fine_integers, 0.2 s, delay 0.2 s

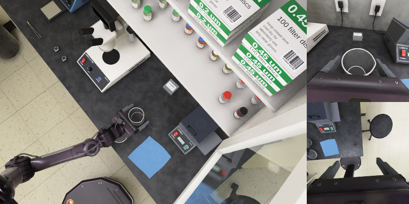R 540 -225 366, 0 0 -100, 0 -100 0, 110. L 608 234 64, 89 4 -45, 4 -100 0, 103. Camera 489 -17 1400, 16 18 -97, 77 -64 0
53995,-22531,36639,-31411,0,30,11000,60824,23429,6387,-26586,-524,-16293,10278

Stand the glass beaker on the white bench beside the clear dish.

53940,-22520,36665,-31412,0,10,11000,57745,23307,11098,-26575,-519,-16295,10278
